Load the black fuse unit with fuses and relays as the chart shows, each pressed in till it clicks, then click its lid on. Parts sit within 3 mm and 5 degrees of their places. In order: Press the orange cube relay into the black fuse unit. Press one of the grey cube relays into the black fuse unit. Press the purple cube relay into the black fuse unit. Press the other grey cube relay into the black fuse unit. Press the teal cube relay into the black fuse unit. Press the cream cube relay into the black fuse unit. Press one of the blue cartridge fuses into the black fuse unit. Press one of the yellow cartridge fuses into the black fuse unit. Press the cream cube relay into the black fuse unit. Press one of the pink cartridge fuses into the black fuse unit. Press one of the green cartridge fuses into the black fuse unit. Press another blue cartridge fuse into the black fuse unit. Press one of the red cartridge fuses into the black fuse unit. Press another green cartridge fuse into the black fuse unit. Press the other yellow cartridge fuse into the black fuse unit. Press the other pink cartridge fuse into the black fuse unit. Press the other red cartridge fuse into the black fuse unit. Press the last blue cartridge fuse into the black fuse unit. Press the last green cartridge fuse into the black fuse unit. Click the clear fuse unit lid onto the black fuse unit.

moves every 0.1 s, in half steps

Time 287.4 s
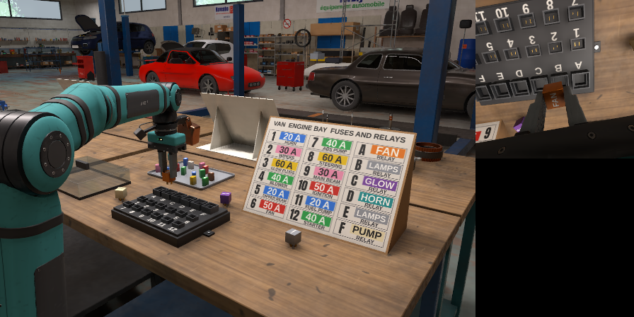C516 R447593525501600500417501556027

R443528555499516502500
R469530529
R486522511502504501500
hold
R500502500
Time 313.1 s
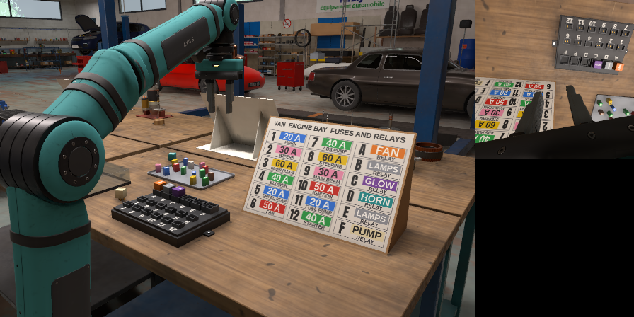C516 R493540494500600500406500533036

B492443470
B491438467
B490434465
B490431464
B490430463
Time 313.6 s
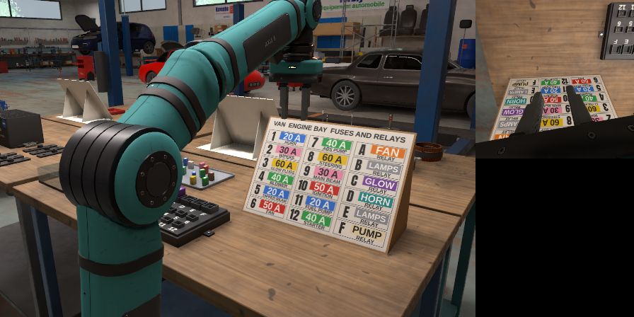C516 R539540469500600500410500544036

B490430462
B490432463
B491434465
B492439468
B492445471
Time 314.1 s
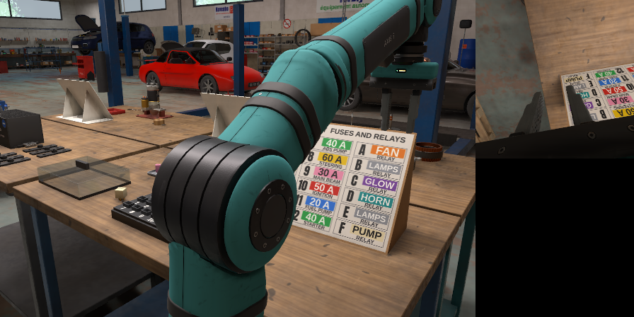C516 R584540435500600500417500556036

B493452475
B495460479
B496469483
B497478488
B499488494
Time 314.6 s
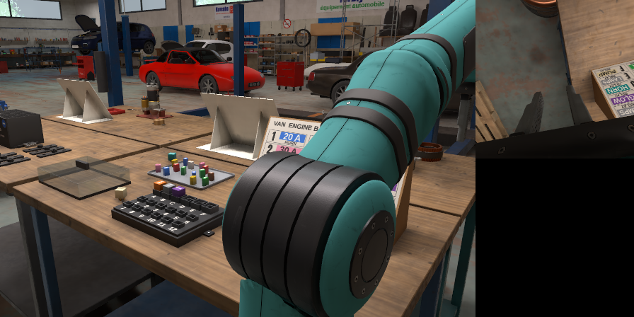C516 R607540415500600500421500562036

B500495499
B500497506
B500493513
B500488520
B500484527
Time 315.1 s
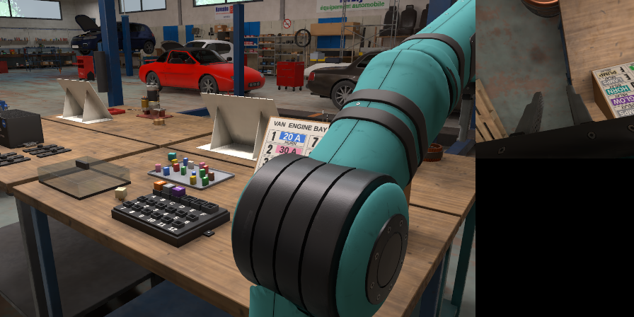C516 R606540416500600500419500559036

B501480534
B501476540
B501472546
B501469552
B502465558
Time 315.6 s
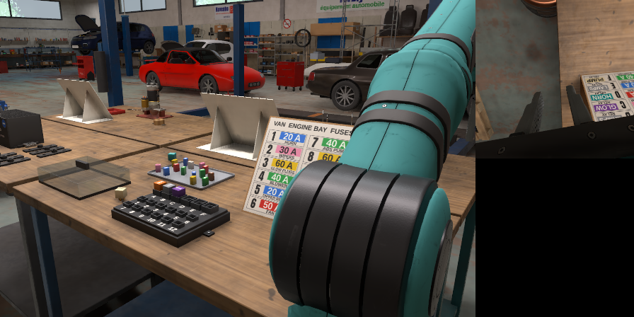C516 R599540423500600500411500546036

B502462563
B502459567
B503457571
B503454575
B504452579
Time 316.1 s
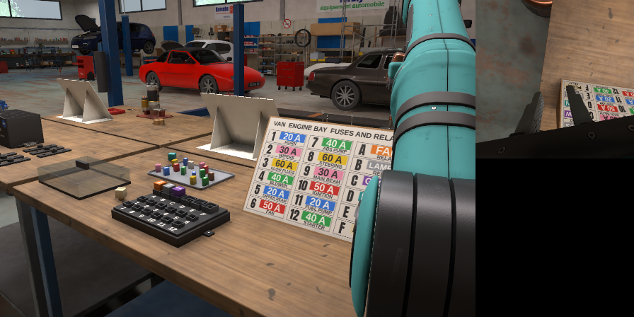C516 R584540433500600500403500523036

B504451582
B504450584
B504449586
B504448587
B504447588
